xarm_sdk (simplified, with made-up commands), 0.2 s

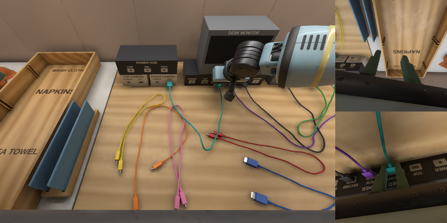R 653 -209 32, 51 0 -86, 0 100 0, 19. L 461 389 235, 26 -7 -96, 26 97 0, 45. Base. Head 0 53. Camera 211 0 429, 60 0 -80, 0 -100 0
right.set_servo_cartesian([653.2, -209.3, 31.5, -179.7, 30.8, -179.9])
right.set_gripper_position(145)
left.set_servo_cartesian([460.9, 389.2, 235.3, 179.8, 15.4, 164.8])
left.set_gripper_position(350)
base.move(0.0, 0.0, 0.0)
head.move(0.1, 53.0)

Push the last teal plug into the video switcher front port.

right.set_servo_cartesian([652.0, -209.5, 31.6, -179.8, 30.7, -179.9])
right.set_gripper_position(284)
left.set_servo_cartesian([460.6, 389.2, 235.4, 179.7, 15.4, 164.8])
base.move(0.1, 0.0, 0.0)
head.move(0.1, 52.8)
